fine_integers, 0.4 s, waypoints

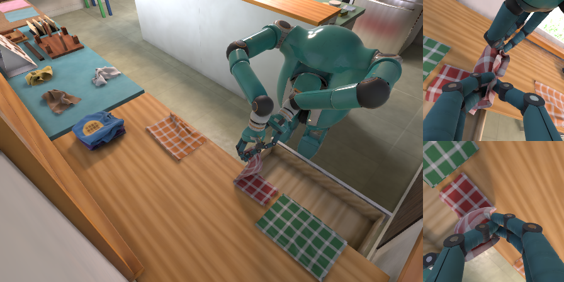R 573 -13 976, 23 -1 -97, 74 -64 18, 0, tips 0 -1 141, 12 4 145, -12 8 145. L 480 -10 970, 83 -14 -54, 7 -93 35, 0, tips 0 4 142, 12 -7 144, -12 -6 145. Base. Camera 1135 284 1761, -51 -43 -74, -65 76 0
57343,-1329,97578,27373,12740,3136,0,0,-126,14089,1151,414,14462,-1152,843,14530,48035,-1025,96984,25115,3312,13229,0,0,362,14181,1152,-651,14408,-1151,-624,14516,0,0,0

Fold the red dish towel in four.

57256,-3216,97584,25248,15786,2636,0,0,1623,12942,1152,-1234,13509,-1151,-1176,13516,47758,-2959,97045,25424,2055,13722,0,0,-1645,12877,1152,1093,13513,-1152,1254,13458,-9,8,1
